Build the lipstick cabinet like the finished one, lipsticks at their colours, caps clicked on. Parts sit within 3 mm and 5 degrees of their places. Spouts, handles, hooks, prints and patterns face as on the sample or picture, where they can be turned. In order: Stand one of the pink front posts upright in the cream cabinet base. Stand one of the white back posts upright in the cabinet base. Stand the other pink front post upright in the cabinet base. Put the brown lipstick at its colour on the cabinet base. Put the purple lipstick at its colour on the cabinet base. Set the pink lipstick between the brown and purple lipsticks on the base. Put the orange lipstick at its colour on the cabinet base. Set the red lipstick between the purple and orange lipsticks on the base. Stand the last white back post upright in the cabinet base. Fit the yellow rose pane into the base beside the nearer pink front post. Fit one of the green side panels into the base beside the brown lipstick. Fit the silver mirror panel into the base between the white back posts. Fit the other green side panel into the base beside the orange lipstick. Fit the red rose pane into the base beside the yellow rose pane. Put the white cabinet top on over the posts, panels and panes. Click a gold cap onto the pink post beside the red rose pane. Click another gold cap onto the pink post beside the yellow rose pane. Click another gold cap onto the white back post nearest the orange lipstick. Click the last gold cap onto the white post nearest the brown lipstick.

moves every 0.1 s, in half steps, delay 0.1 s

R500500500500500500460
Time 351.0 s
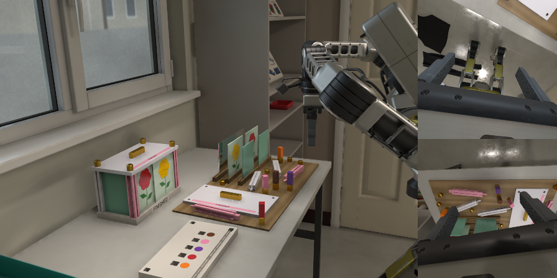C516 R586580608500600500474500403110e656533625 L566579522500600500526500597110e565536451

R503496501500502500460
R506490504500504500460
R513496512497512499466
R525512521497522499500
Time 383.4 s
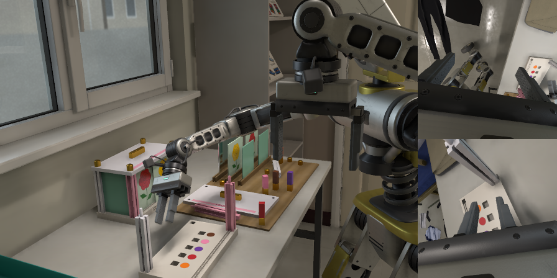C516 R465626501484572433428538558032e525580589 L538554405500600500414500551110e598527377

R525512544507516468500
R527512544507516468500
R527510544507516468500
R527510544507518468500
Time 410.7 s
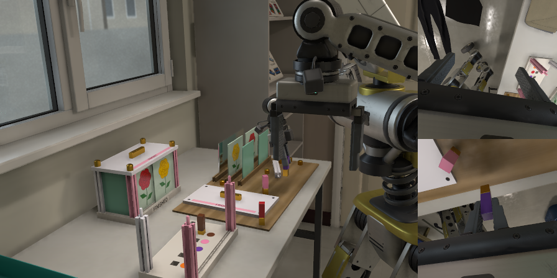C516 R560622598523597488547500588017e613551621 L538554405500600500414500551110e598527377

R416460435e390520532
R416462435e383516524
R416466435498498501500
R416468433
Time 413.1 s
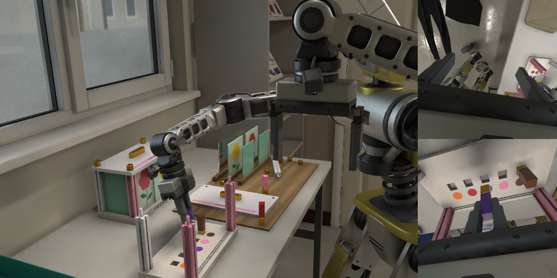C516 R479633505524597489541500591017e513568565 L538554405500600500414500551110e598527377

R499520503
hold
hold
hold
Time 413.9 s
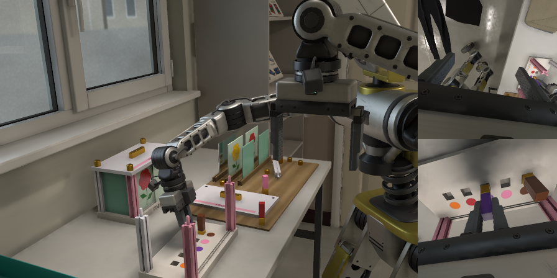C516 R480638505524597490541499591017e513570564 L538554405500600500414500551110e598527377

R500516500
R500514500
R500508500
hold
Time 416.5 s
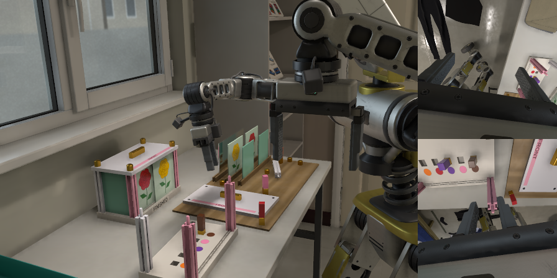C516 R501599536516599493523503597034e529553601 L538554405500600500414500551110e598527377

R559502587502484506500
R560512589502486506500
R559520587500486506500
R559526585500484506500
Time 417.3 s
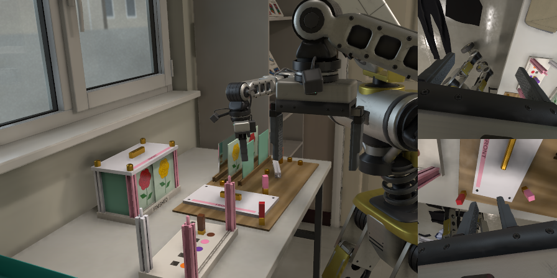C516 R527610572506600497500503600034e574555626 L538554405500600500414500551110e598527377

R553550576504486505500e614502509
R551550575502486506500e610496498
R550552573502488506500e603486490
R546552566502488506500e584486484
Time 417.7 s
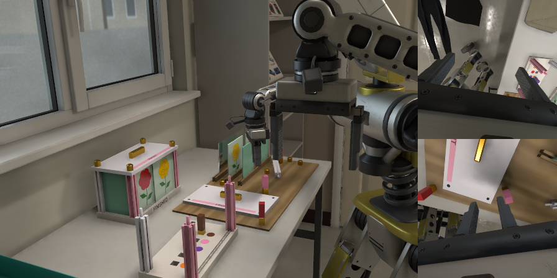C516 R537619587503600499491502600034e592555626 L538554405500600500414500551110e598527377

R538550556503490503500e565492487
R525540538503494501500e535494491
R513526517
R504514505501498502500
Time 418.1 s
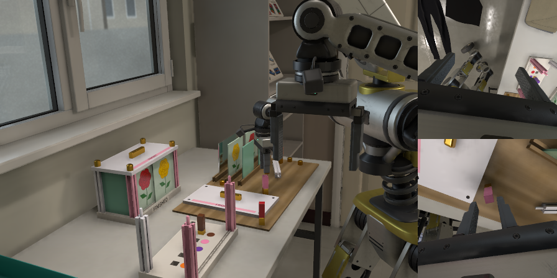C516 R544630597501600500485500599034e607552623 L538554405500600500414500551110e598527377

R501504502
R500500500500500500500
hold
R500502500
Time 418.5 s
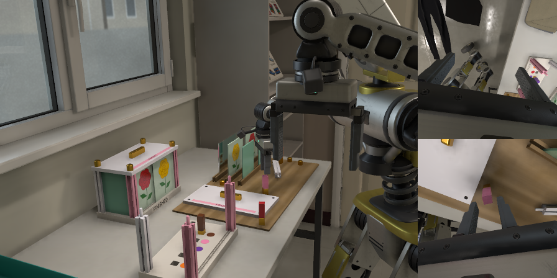C516 R544630597500600500484500599034e607552623 L538554405500600500414500551110e598527377

R500510500
R500520500500502500500
R500536500
R498548501
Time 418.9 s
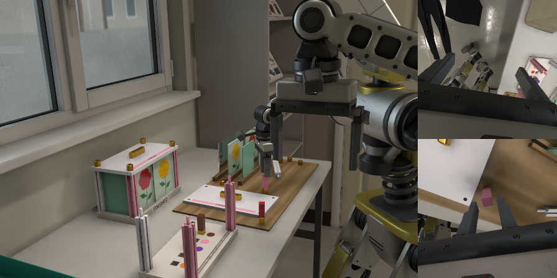C516 R544635597500600500485500599034e605552624 L538554405500600500414500551110e598527377

R498542501
R500528500e491508503
R502514499
hold
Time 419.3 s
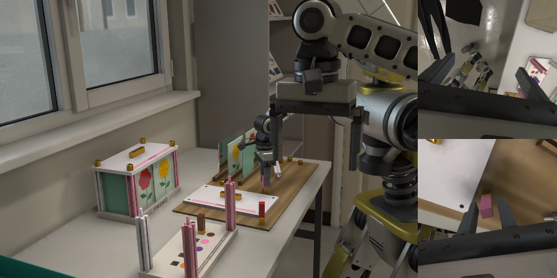C516 R544642598500600500485500599034e602553625 L538554405500600500414500551110e598527377

hold
R500500500500500500466
hold
hold
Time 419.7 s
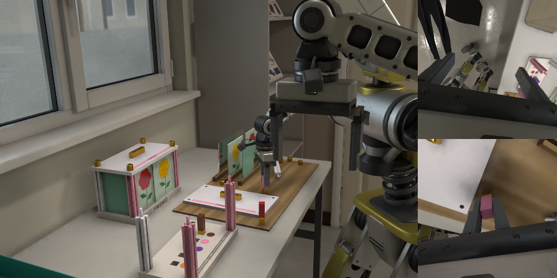C516 R544642597500600500485500599017e602553625 L538554405500600500414500551110e598527377

hold
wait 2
R500488500
R497474499
R490468491500496500500
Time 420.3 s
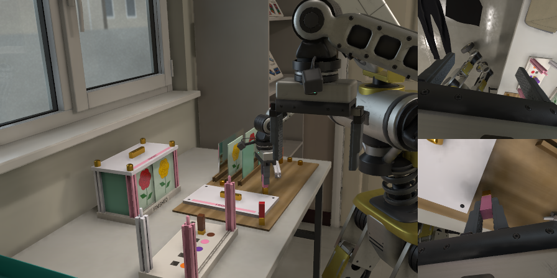C516 R544639597500600500485500599017e603553624 L538554405500600500414500551110e598527377

R479468482500492500500
R458464466500486500500
R442462451500480500500
R430460443499476498500
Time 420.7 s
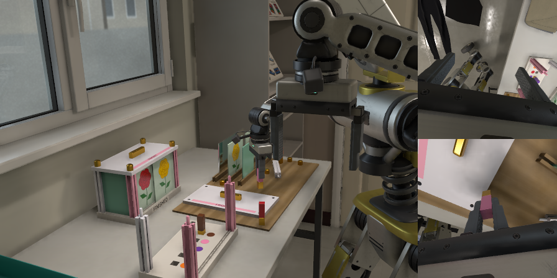C516 R536631590500600500475500597017e594554626 L538554405500600500414500551110e598527377

R424460438499474498500
R423462435500472500500
R424464432501472502500
R426466427498472501500
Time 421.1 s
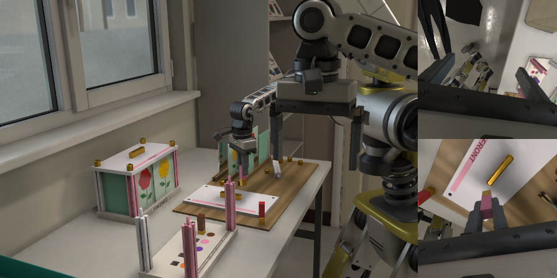C516 R519623576501600501456500590017e570556625 L538554405500600500414500551110e598527377

R429470424498472501500
R432474420500470500500e395496458
R436478417500470500500e398490448 Le502496499
R440484411498470501500e406492441
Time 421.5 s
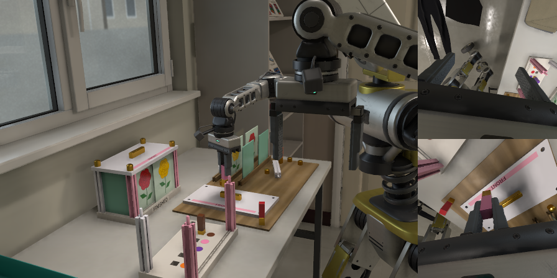C516 R504617559501600500437501577017e547555616 L538554405500600500414501551110e598526377

R445488407499470503500e414494434
R450492403501470502500
R454498404500470500500
R458506403498470501500
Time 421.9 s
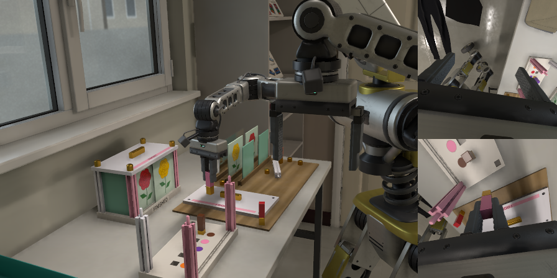C516 R492615538501600501421500561017e528554600 L538554405500600500414500551110e598527377

R460516404498472501500
R463538411500474500500
R468560424500478500500
R477574449499486503500
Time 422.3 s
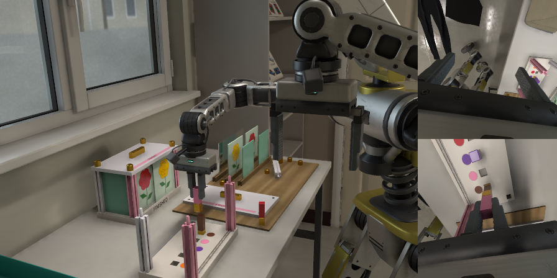C516 R484623519502600501410501544017e517558582 L538554405500600500414500551110e598527377

R488578473499492503500
R495562491
R499540498e501514496
R501518502e499502498
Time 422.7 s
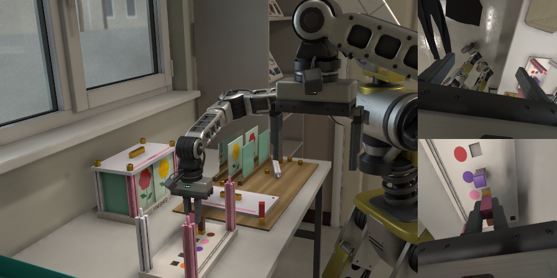C516 R482636515500600500409500541017e516564577 L538554405500600500414500551110e598527377

R501506502
hold
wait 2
R503506501500498500500
R504512501
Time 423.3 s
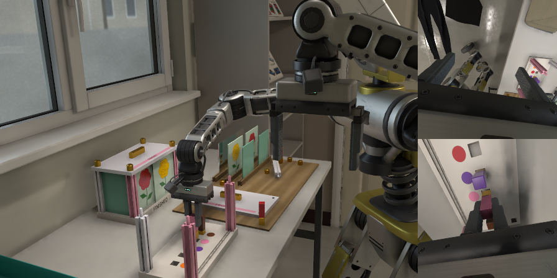C516 R482637515500600500409500541017e516564577 L538554405500600500414500551110e598527377

R503518501
R500520500
R500514500
hold
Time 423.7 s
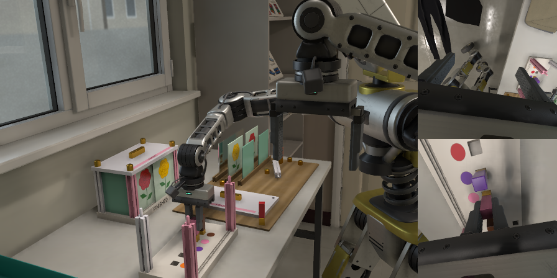C516 R483641516500600500409500540017e516566576 L538554405500600500414500551110e598527377

hold
hold
R500502500
R500506500500500500517
hold
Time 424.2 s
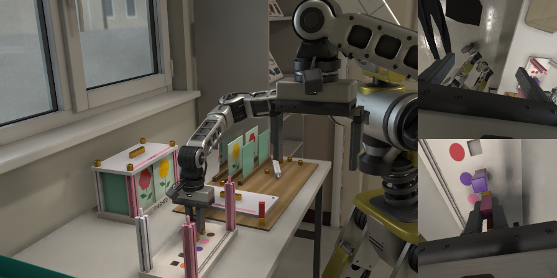C516 R483642516500600500409500540025e516566576 L538554405500600500414500551110e598527377

hold
hold
R500498500
R500488500
R500470500
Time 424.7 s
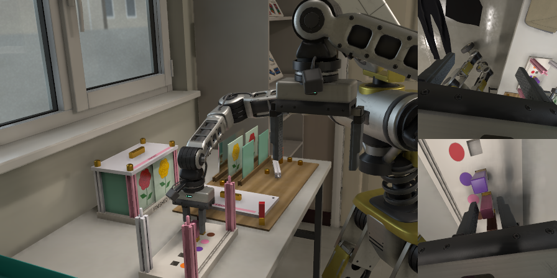C516 R483641515500600500408500540034e516566576 L538554405500600500414500551110e598527377

R500444500
R500422500
R501414504
R505418513500504500500
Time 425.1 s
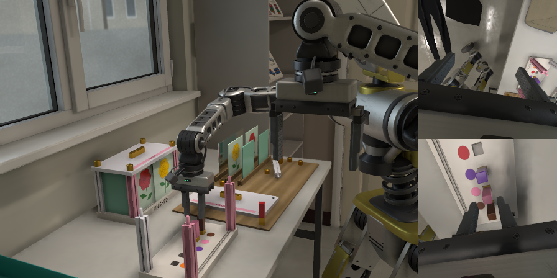C516 R483626516500600500409500540034e516559579 L538554405500600500414500551110e598527377

R519436535500512500500
R533456560500520500500
R543478582500528500500
R547492594499532498500
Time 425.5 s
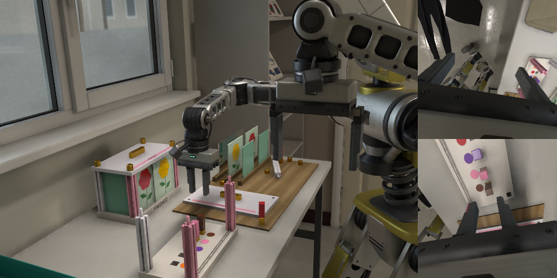C516 R490615528499600500415500553034e522555592 L538554405500600500414500551110e598527377

R550502597501532497500e568494586
R550506597502532499500
R550508595500532500500
R550510597499532498500
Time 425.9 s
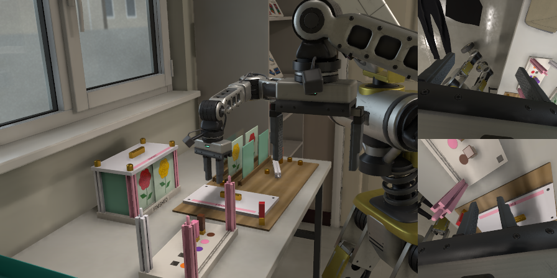C516 R501616549499600500431500572034e539555610 L538554405500600500414500551110e598527377

R550510597501532497500
R550508597502532499500
R550508597500532500500
R550508597500532500500
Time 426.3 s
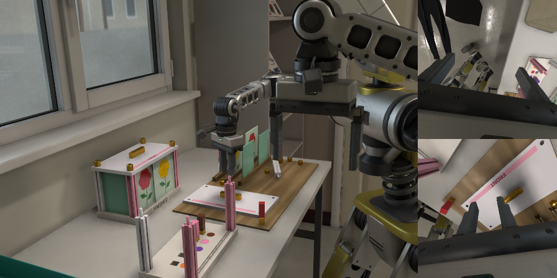C516 R512618570500600499450500587034e561556623 L538554405500600500414500551110e598527377

R550508597502532499500
R550508597502532499500
R550506597500532500500e606502506
R550508597500532500500e602504499
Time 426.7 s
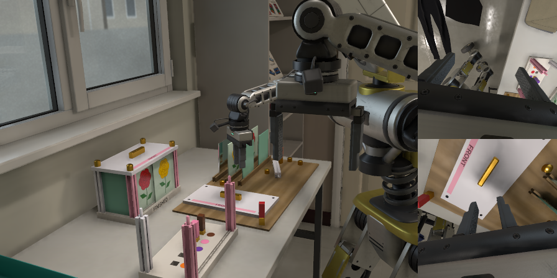C516 R523620591500600500473500596034e586556626 L538554405500600500414500551110e598527377

R550508597501532497500e593504493 Le497502499
R550508597501532497500
R550508595500532500500
R552508596500534500500
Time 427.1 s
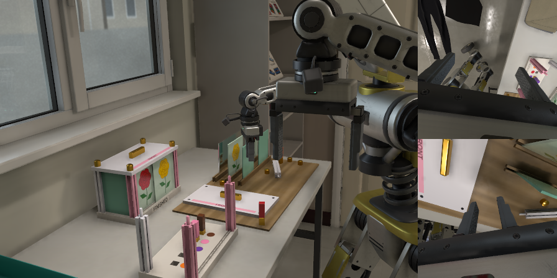C516 R535621612500600499497501600034e605556624 L538554405500600500414500551110e598527377

R550508597502534499500e558500483
R550508597502532499500e546508481
R550508597500532500500
R550508597500532500500
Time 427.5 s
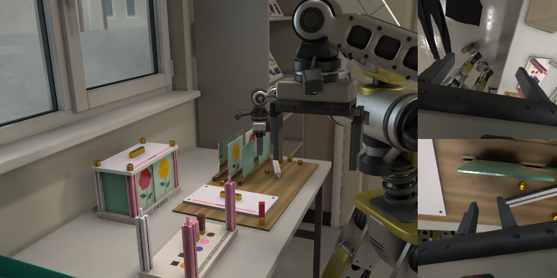C516 R546623633500600499523501597034e616557620 L538554405500600500414500551110e598527377

R550508595502532499500
R550506595502532499500e514510493
R550508597502532499500
R550508597500532500500
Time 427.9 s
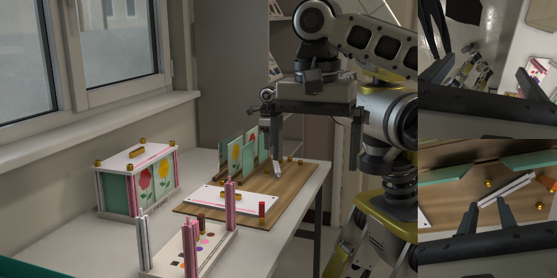C516 R556625652500600499543500590034e619557619 L538554405500600500414500551110e598527377

R550510595500532500500
R549512593502532499500
R541514583502528499500e474516510
R534516569502522499500
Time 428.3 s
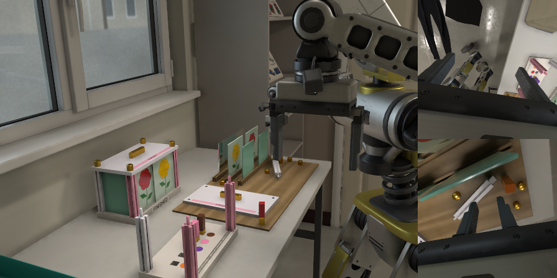C516 R568627674500600499565501576034e614560620 L538554405500600500414500551110e598527377

R523520545502514499500
R511518524502508499500
R502510510
hold
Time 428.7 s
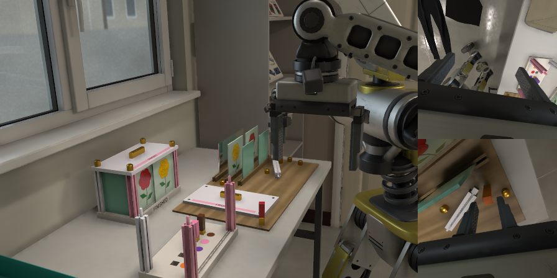C516 R571631681500600500571500571034e610562622 L538554405500600500414500551110e598527377

hold
hold
R501510497
R503522497
R501538497
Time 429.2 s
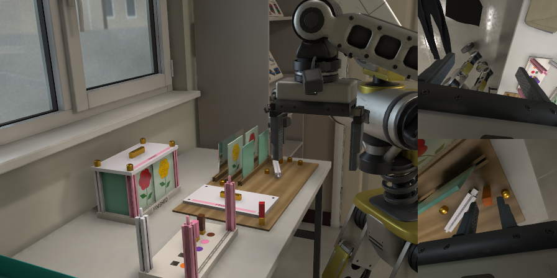C516 R571632680500600500571500571034e610562622 L538554405500600500414500551110e598527377

R499548498
R500542500
R500528500
R500512500
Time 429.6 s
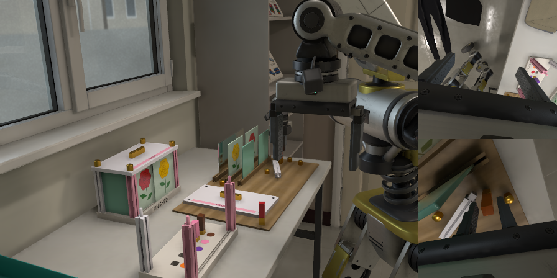C516 R572641680500600500571500571034e609566622 L538554405500600500414500551110e598527377

hold
R500500500500502500500
R500500500500502500466
hold
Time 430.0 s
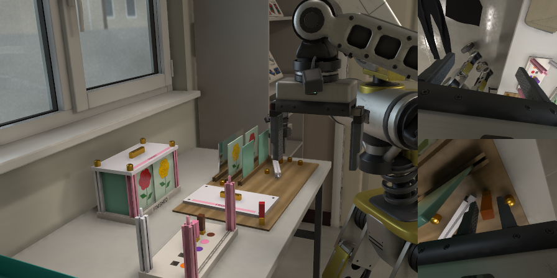C516 R572642680500600500571500570034e608566622 L538554405500600500414500551110e598527377

hold
hold
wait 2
R500486500
R499472498
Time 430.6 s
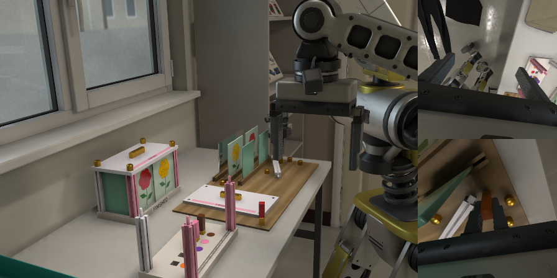C516 R572642680500600500571500570017e609565622 L538554405500600500414500551110e598527377

R498456494e518484496
R495446487500498500500e523480494
R481448460e531478491
R466456431500496500500
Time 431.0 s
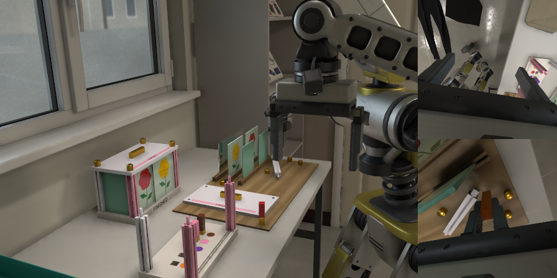C516 R570632678500600500571500571017e614561621 L538554405500600500414500551110e598527377

R456468414500494500500
R451476407
R450484403498496501500e516492492
R451486401498494501500e506494498
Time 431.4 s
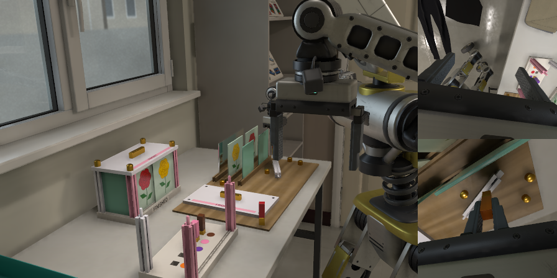C516 R561625659500600501568499573017e619557618 L538554405500600500414500551110e598527377

R449486402498494501500e498494501
R449486402498494501500e489496506
R449486402498494501500e482498509
R449486402e473498514
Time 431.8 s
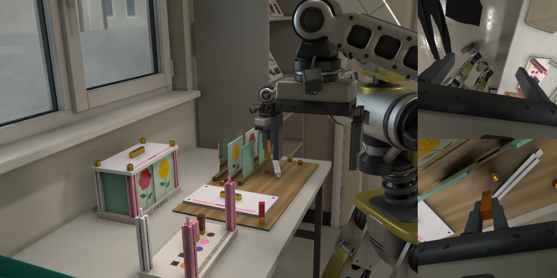C516 R550622637500600501565500576017e618556619 L538554405500600500414501551110e598527377

R449484402500496500500e463500516
R449486402500494500500e454500519
R449488402498494501500e444500521
R450490403498494501500e433500520
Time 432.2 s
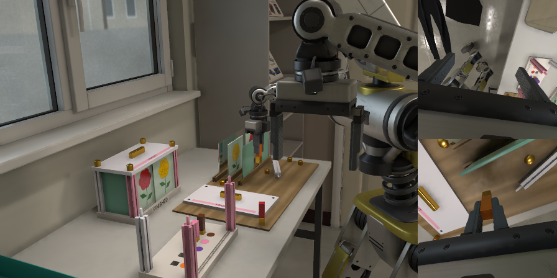C516 R538619616500600501562499579017e608555623 L538554405500600500414500551110e598527377

R452490403498494501500e421504516
R451492401498494501500e414504515
R449492402500494500500e402502510
R449494402500496500500e393502503
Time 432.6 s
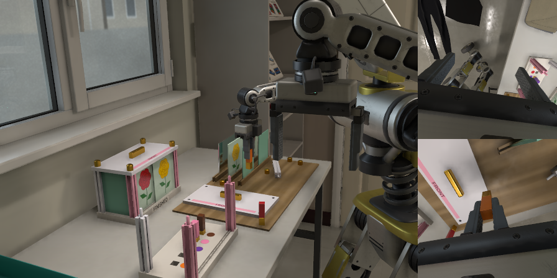C516 R527617594500600500558500581017e589556626 L538554405500600500414500551110e598527377

R449494402498496501500
R449496402498494501500
R450496403500494500500
R450498403500494500500
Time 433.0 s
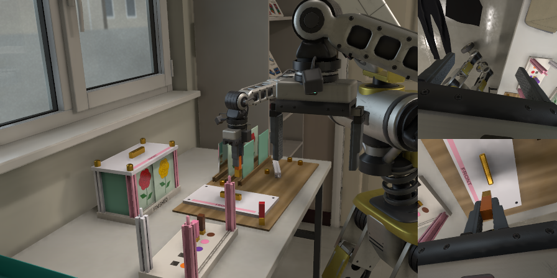C516 R516616573500600500555500584017e563556623 L538554405500600500414500551110e598527377

R451500401
R451500401498496501500
R449500402498494501500e401494434
R449502402498494501500e407494426
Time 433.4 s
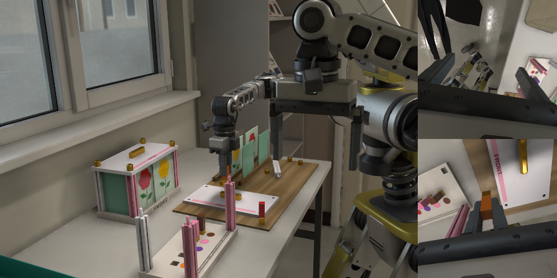C516 R505616552500600500552500585017e539556611 L538554405500600500414500551110e598527377

R449504402500494500500e417498420
R451506401500494500500e423502413
R451504401499494503500
R449504402499494503500
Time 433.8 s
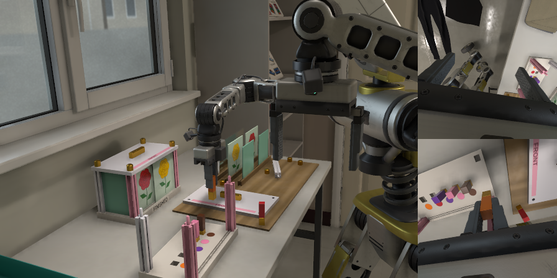C516 R493617530501600500548499588017e522556592 L538554405500600500414501551110e598527377

R449506402498494501500
R450508403500494500500
R450508403501494502500
R450512403499494503500
